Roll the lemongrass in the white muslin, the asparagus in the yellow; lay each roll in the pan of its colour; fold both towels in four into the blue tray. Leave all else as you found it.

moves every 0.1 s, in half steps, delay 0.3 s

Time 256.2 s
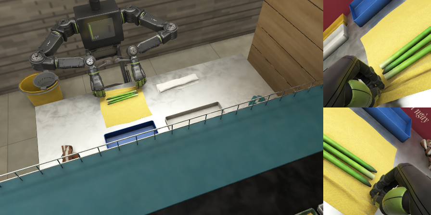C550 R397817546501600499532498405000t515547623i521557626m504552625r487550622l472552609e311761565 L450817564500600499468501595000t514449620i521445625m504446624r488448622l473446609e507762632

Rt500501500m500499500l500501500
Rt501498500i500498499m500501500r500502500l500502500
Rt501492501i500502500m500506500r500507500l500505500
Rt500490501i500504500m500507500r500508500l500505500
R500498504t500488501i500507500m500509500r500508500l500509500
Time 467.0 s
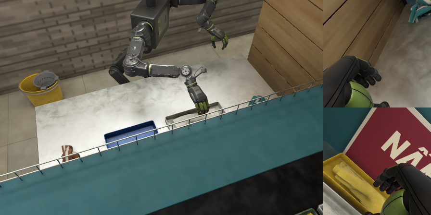C550 R544788488512597478546475415050t515514624i521579625m504579625r487579621l472582610e450749535 L586789621516598493411518542041t515481624i521425625m504425625r488425621l473423610e580750710

R498496504
hold
R498496504
hold
R498498499r500501500
R502504488502502501500
R505510473506504501500t500499500i500501500m500501500r500501500l500501500
R509518457508506502500
R509522444508508502500t500499500i500502500m500502500r500501500l500501500
R511524440510510503500i500501500
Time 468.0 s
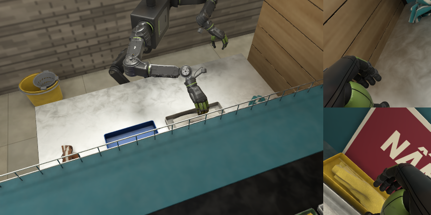C550 R543788487511597478546475415050t515514624i521579625m504579625r487580621l472582610e451749535 L586789621516598493411518542041t515481624i521425625m504425625r488425621l473423610e580750710

R511526440511510501500t500499500i500501500r500502500l500501500e558494501
R510526442511510501500t500499500e563498504
R509530444511508501500t500499500i500501500m501501500e571506506
R511540454510508503500t500499500
R509544462510506503500m500501500
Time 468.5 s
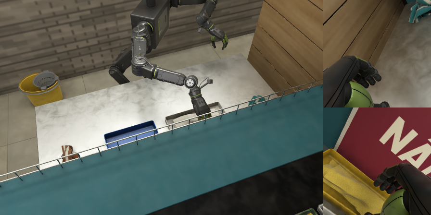C550 R546795473508599487540485410053t515513624i521581625m503581625r487581621l472583610e463748535 L586789621516598493411518542041t515481624i521425625m504425625r488425621l473423610e580750710

R506540476508504502500
R501526489505502503500
R499510497502502501500
hold
hold
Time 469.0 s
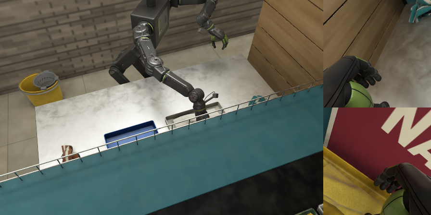C550 R549806461505600497535495406055t515512624i521582625m504582625r487582621l472584610e481752538 L586789621516598493411518542041t515481624i521425625m504425625r488425621l473423610e580750710

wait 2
Rm500499500
R498500504
R496504503t500502500i500499500r500499500l500499500
R496506503t500507500i500497500m500499500
R498508504t500501500i500499500
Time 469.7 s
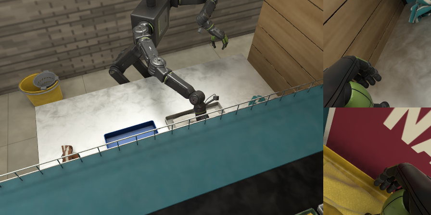C550 R549808460505600498534496406055t515512624i521582625m504582625r487582621l472584610e484754538 L586789621516598493411518542041t515481624i521425625m504425625r488425621l473423610e580750710

R498508504t500502500i500499500m500498500r500498500l500499500
R497508505t500498500
R497508505t500499500m500499500
R498508504499500502500
R498508504
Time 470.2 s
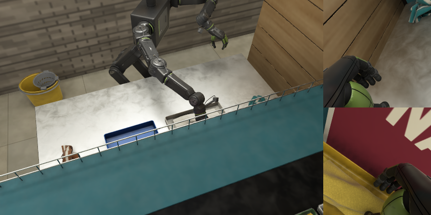C550 R549811460505600498534496406050t515515624i521580625m504580625r487580621l472582610e484755539 L586789621516598493411518542041t515481624i521425625m504425625r488425621l473423610e580750710

R498508504500500500500
R498508504
R497508505
R497508505502500501500
R498508504
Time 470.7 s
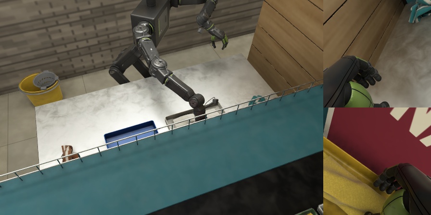C550 R549814460504600498534497406050t515514624i521580625m504579625r487580621l472582610e485757539 L586789621516598493411518542041t515481624i521425625m504425625r488425621l473423610e580750710

R500508504
R497508505
R495508504m500501500
R496508503
R498506504m500502500
